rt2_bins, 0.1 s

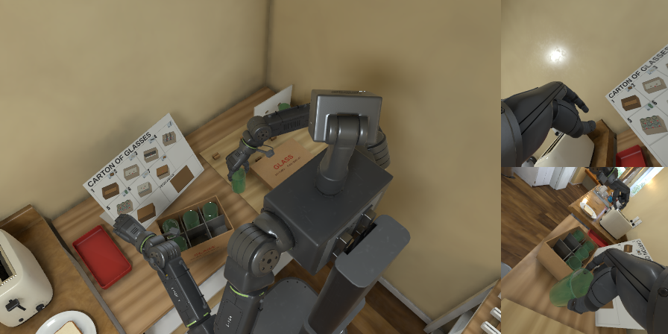R 421 -33 1079, 0 0 -100, 14 99 0, 35, tips 12 5 104, 13 69 106, 6 37 53, -9 35 48, -18 35 43. L 473 377 1157, 69 14 -71, -69 -15 -71, 9, tips 13 -24 104, 13 -55 105, 6 -37 62, -9 -34 56, -18 -33 50. Base. Camera -174 449 2173, 44 -40 -81, -67 -74 0

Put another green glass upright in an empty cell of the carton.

0 125 146 127 128 128 143 191 128 128 128 128 128 128 128 128 128 128 128 128 128 128 128 128 128 128 128 128 128 227 128 128 128 128 128 128 128 128 128 128 128 128 128 128 128 128 128 128
